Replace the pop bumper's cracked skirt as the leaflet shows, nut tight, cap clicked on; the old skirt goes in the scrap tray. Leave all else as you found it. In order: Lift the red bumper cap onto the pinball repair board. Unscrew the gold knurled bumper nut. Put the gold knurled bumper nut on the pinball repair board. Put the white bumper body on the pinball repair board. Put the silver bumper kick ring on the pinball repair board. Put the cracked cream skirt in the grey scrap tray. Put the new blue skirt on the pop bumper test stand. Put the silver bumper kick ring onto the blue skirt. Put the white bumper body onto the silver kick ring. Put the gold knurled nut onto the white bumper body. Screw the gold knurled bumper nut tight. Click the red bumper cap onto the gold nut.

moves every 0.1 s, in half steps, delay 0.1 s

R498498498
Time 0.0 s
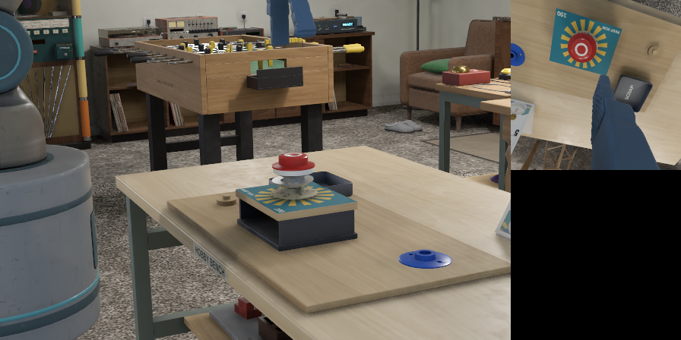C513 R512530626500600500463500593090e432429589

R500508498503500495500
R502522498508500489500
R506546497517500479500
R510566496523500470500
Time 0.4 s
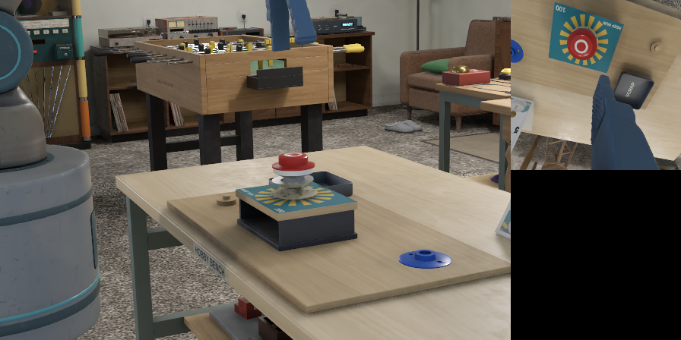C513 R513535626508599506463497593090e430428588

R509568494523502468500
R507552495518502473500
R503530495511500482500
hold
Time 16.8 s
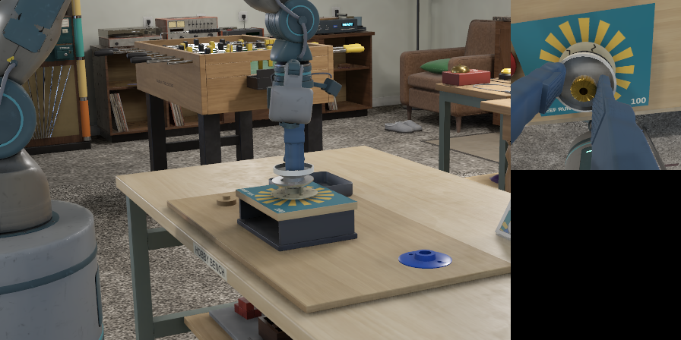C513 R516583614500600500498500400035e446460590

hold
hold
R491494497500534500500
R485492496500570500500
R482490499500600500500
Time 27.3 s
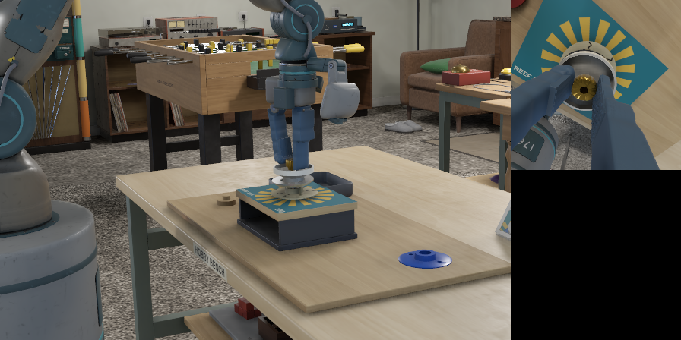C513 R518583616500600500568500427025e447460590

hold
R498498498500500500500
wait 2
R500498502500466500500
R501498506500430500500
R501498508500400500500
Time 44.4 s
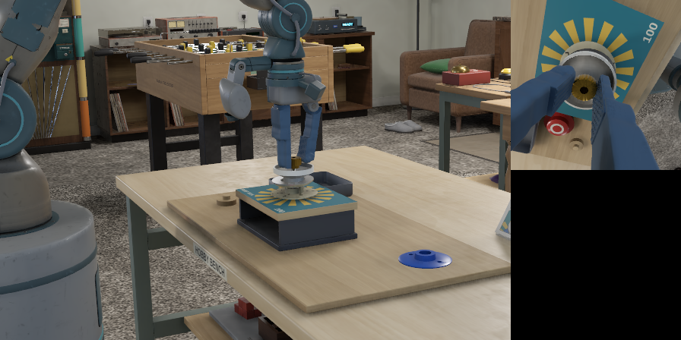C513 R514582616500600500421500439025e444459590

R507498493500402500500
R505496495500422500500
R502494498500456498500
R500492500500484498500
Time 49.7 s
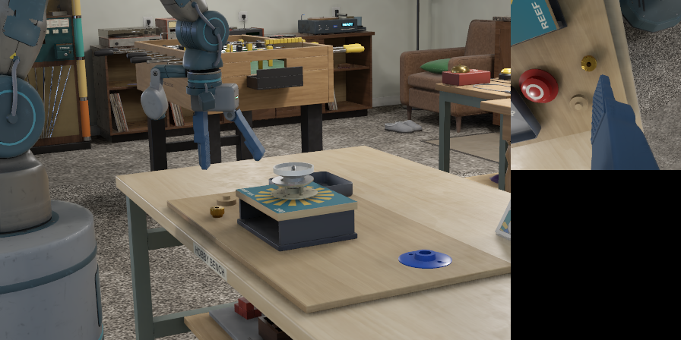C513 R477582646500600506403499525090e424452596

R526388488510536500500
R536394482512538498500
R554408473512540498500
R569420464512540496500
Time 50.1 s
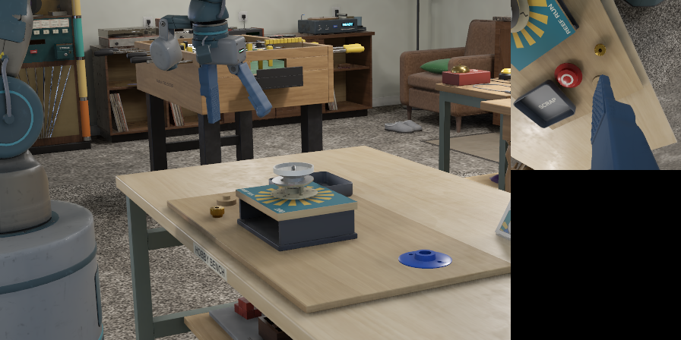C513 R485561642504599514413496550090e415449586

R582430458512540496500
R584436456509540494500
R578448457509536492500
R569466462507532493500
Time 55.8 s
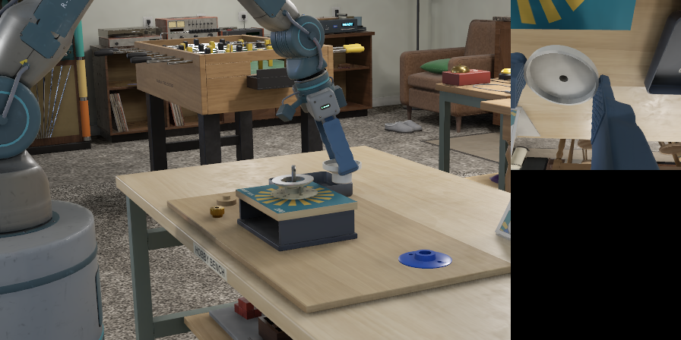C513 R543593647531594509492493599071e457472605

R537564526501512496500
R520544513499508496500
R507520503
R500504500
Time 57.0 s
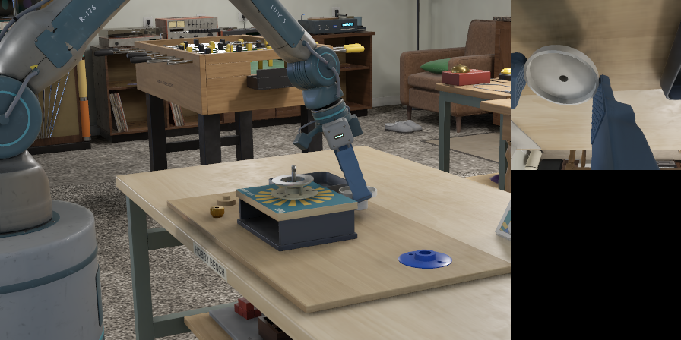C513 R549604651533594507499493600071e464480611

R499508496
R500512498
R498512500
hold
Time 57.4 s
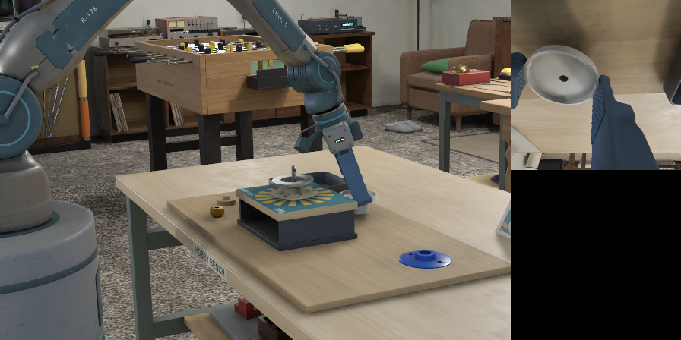C513 R549606650533594507499493600071e465481611

R498500498500500500519
hold
hold
hold
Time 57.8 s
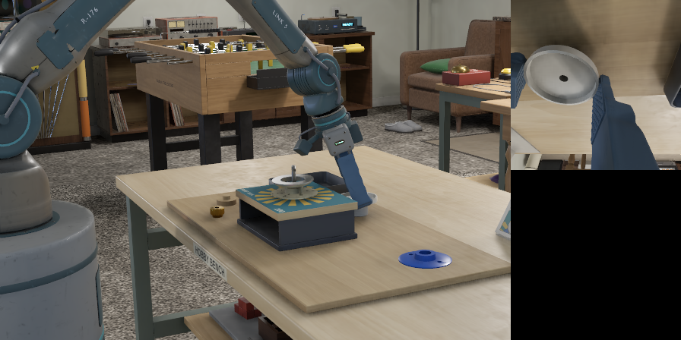C513 R549607650533594507499493600077e465482611

hold
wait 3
R498484500
R498466502
R494446499502498500500
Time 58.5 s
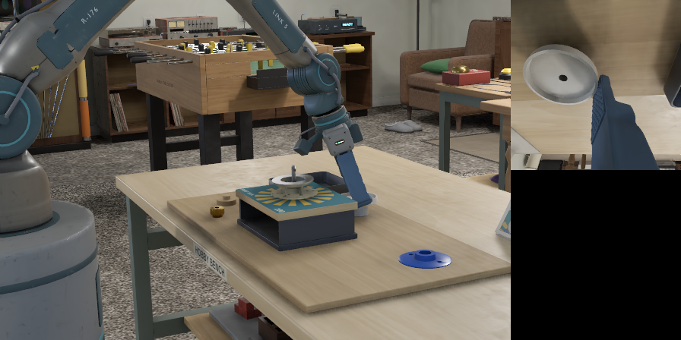C513 R549606650533594507499493600090e465481611

R484436490502494500500
R463434474502488500500
R441438461502480498500
R428444453502474498500
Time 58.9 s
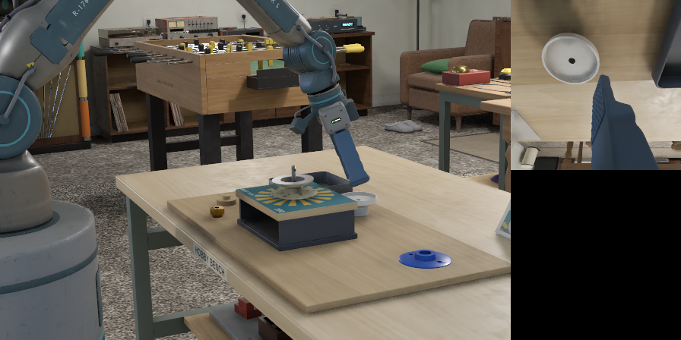C513 R544593648533594510492492599090e455470604

R421450450502472498500
R420456446502470500500
R418460446502470500500
R421464448502474500500
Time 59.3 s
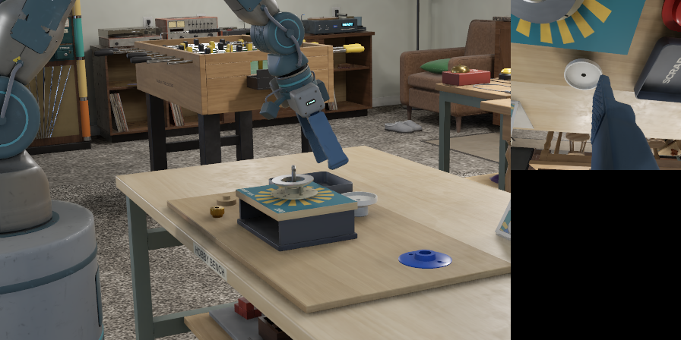C513 R528583637533593518472491596090e441458593

R425470451502478500500
R443486463502484500500
R462500476500492502500
R482504489498496502500
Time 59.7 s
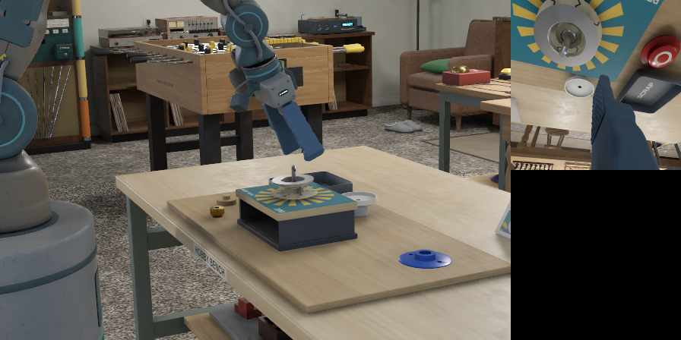C513 R516578629532592524459490591090e432453587

hold
R498498498
hold
hold
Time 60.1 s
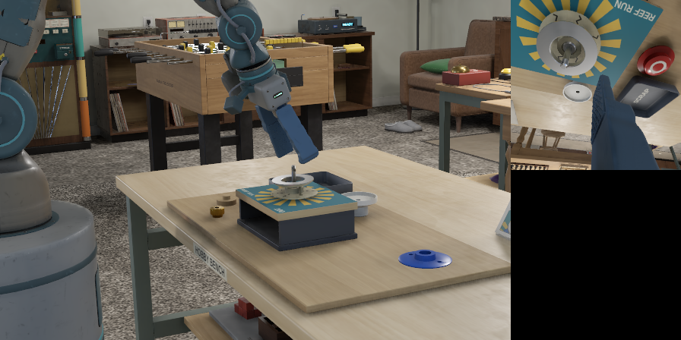C513 R513579627530592524458491590090e431453587

R496504499
R494510499
R496520499
R498528498
R498538498
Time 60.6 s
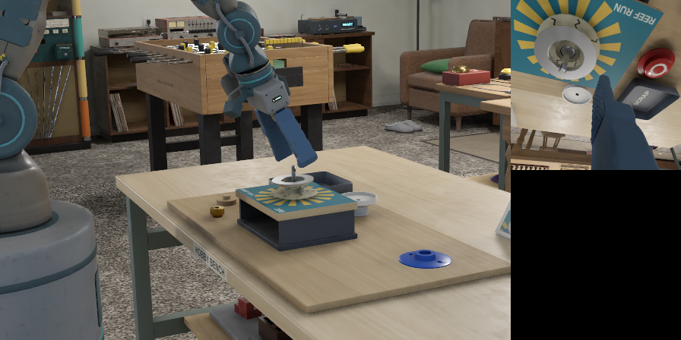C513 R513582627530592524458491590090e433454588

R498542498
R497534496
R499522496
R499508496
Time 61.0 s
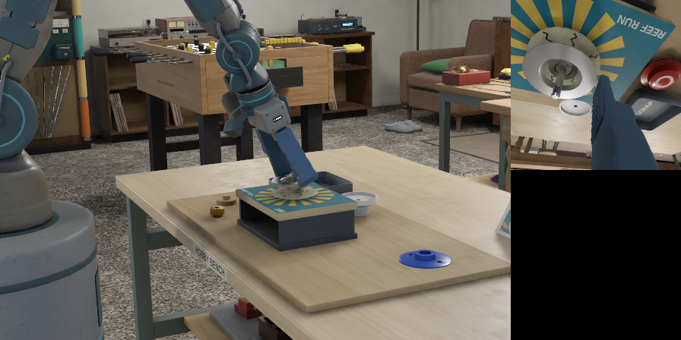C513 R513590627530592524458491590090e439456590

hold
hold
R498498500502500500460
R498498500502500500460
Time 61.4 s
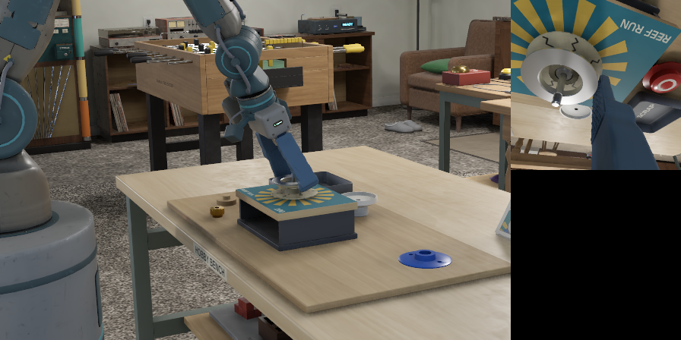C513 R513591627530592524458491590090e439456590

R498498498500500500460
R498498498500500500460
R498498498500500500490
R498498498500500500490
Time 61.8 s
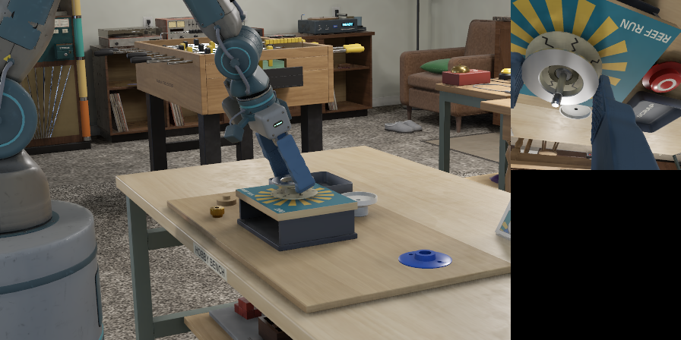C513 R513591627530592524458490590073e439456590

R498498500500500500490
hold
hold
hold
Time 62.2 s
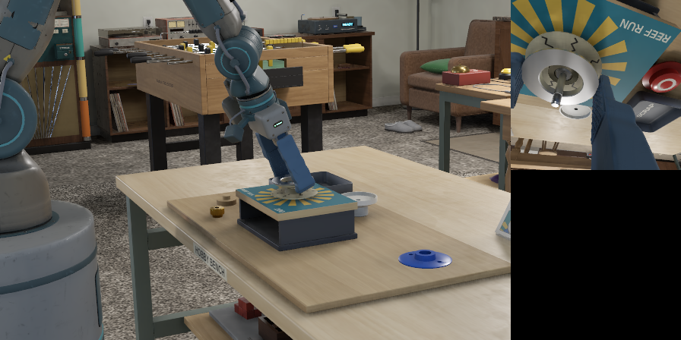C513 R513591627530592524458490590072e439456590

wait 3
R498498500
hold
hold
R498480500
R498460500
R498436498
R498424498
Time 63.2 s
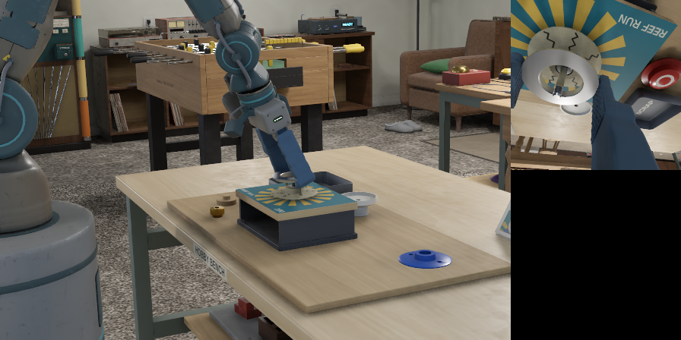C513 R513588627530592524458490590072e436455589

R500414500
R500418498
R502430486497502507500
R507448468494506513500
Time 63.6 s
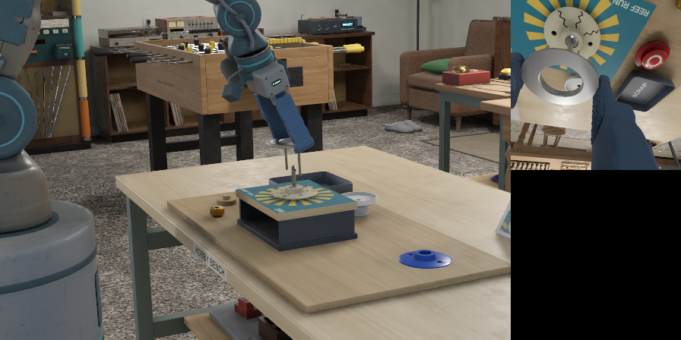C513 R513570627530592524458490590072e424450583

R516480437490510526500
R524512411486514537500
R526534397485518547500
R523546395482522554500
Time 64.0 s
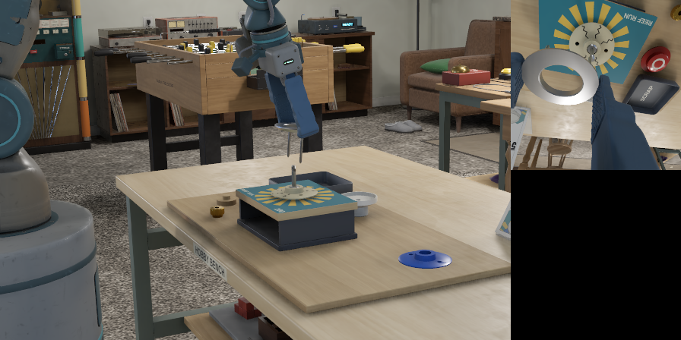C513 R517567613512598516467489594072e435453582

R520556398483524559500
R519566404486524563500
R515576417490522562500
R511586431491520558500
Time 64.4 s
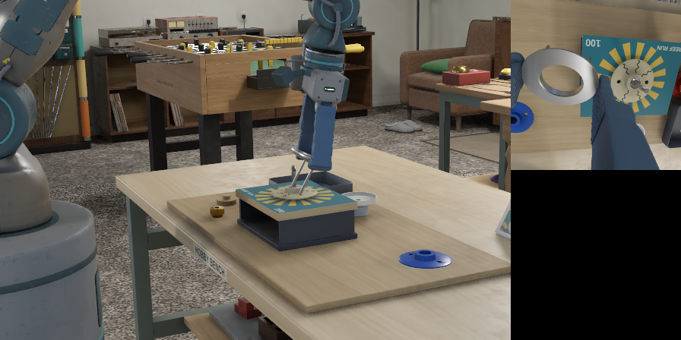C513 R521578595477597508486489598072e456464580

R504594451494518552500
R501594467497516543500
R497576482499512531500
R497552492499506516500
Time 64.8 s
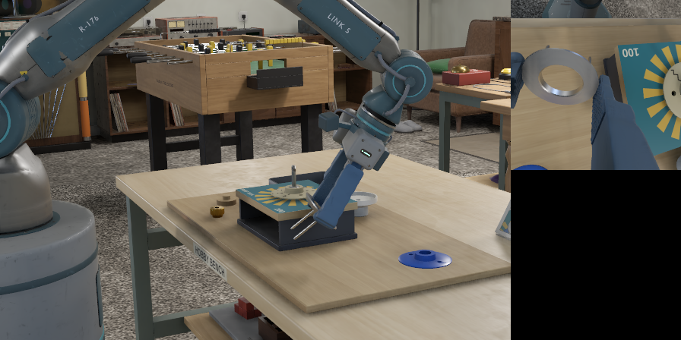C513 R523599583441580510505491599072e484494575

R496526499499502506500
hold
hold
hold
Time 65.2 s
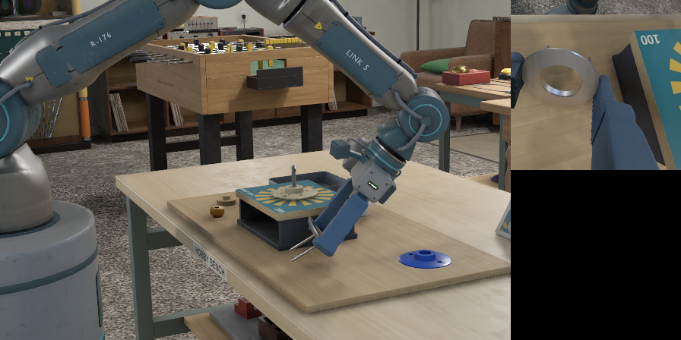C513 R523604582437577511507491599072e487498574

R498502502
R498508502
R498512502
R498510500
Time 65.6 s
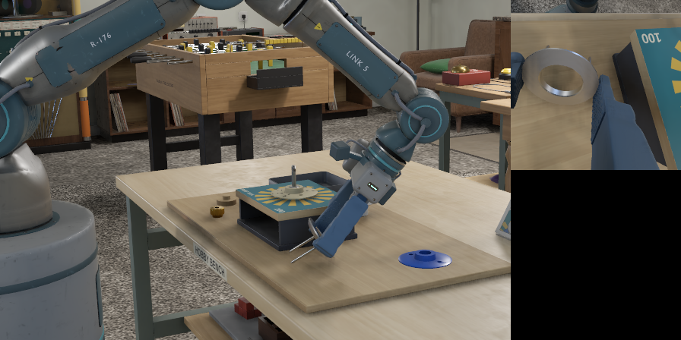C513 R523606582437577511507491599072e487499574

R498504500
R498500500500500500518
hold
hold
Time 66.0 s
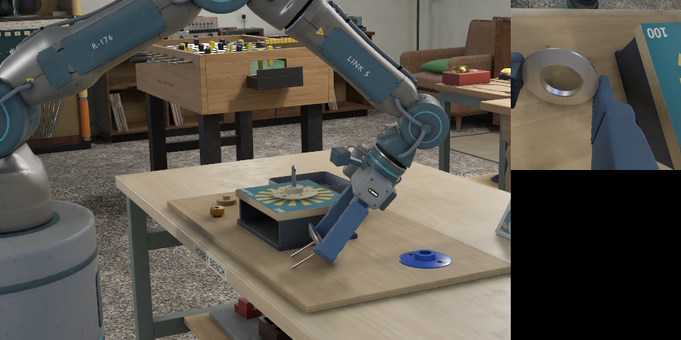C513 R523607582437577511507491599082e488500574

hold
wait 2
R506486501
R517474503500500498460
R527460502499500496460
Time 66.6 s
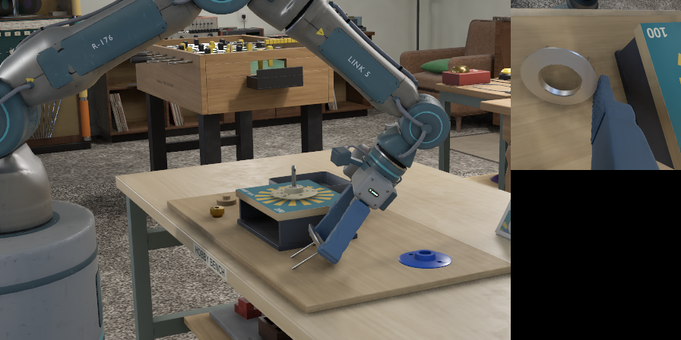C513 R524606582437577511507491599090e488500574

R527450506499498492460
R514442524501492480476
R498440549501488467500
R483440568502482451500
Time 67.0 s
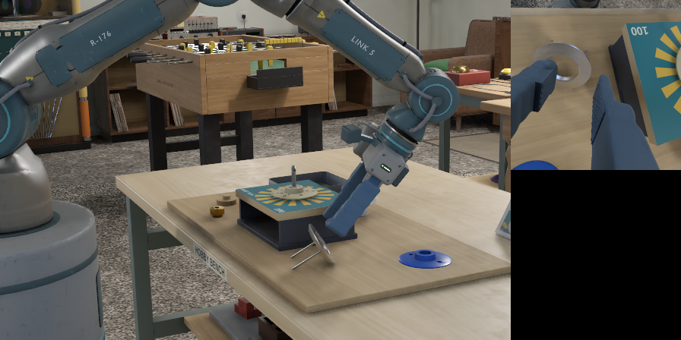C513 R529597584442581510504491599042e485495576

R478442575505480441500
R472442579508478436500
R473446581510476434500
R471450584514476435500
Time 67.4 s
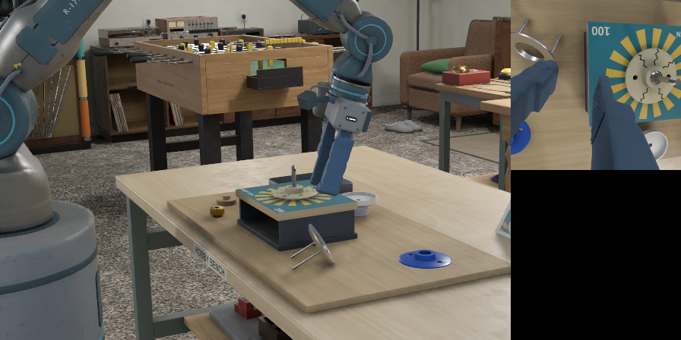C513 R524584601482598507484490598042e455464584

R469452586516478439500
R470466580514484449500
R475484569512488462500
R483506547510492476500
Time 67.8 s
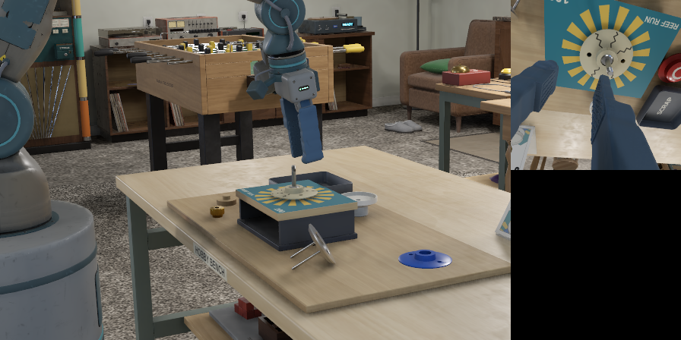C513 R518576618520597516466491594042e434454585

R492518524508494487500
R497514507
hold
R498498500
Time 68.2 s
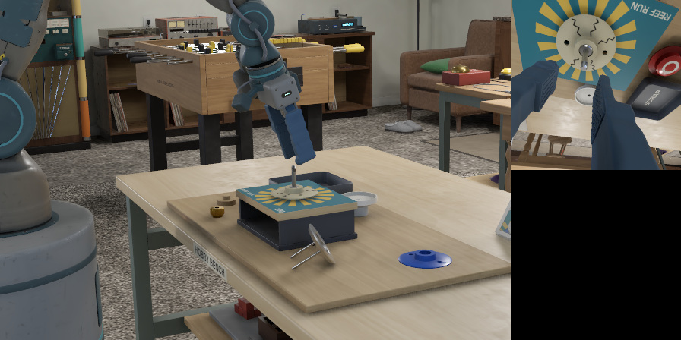C513 R517579623528594521462491592042e433453586

hold
R498500500
R498508500
R498520500
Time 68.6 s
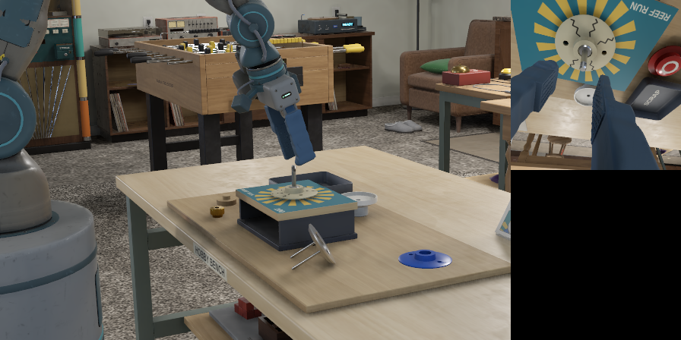C513 R517579623528594521462491592042e434454586

R498542500
R498558498
R497554496
R497536494
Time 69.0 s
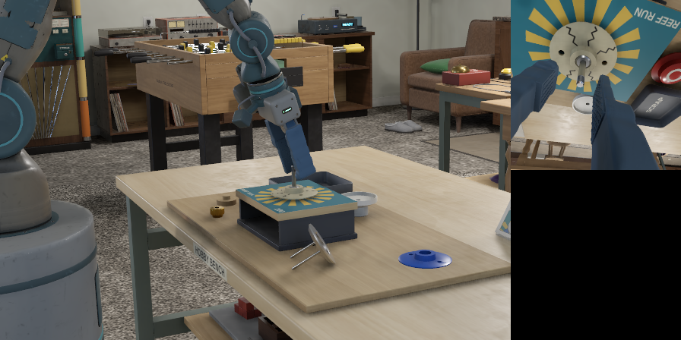C513 R517589623528594521462491592042e441457589

R497516496
hold
R500498500500500498500
R500498498500500498479
